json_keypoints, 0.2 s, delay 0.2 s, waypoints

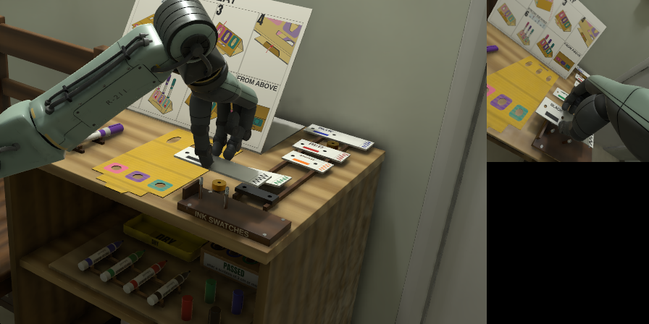R 538 -186 88, 1 0 -100, 97 25 1, 25, tips 20 35 148, 30 78 149, 8 81 149, -14 51 68. Camera -122 -898 537, 65 63 -43, 73 -68 9
{"arm": {"points": [537.1, -186.1, 208.5, 516.4, -191.2, 88.3, 560.1, -179.8, 88.7], "thumb": [19.6, 34.8, 148.1], "index": [30.3, 77.6, 148.9], "middle": [8.5, 80.7, 149.3], "ring": [-14.2, 51.3, 67.6]}}

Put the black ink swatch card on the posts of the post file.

{"arm": {"points": [527.3, -238.2, 202.5, 512.2, -241.9, 82.5, 542.1, -234.5, 82.5], "thumb": [20.5, 40.2, 146.9], "index": [30.1, 76.4, 148.8], "middle": [8.3, 76.9, 148.1], "ring": [-14.2, 51.4, 67.5]}}
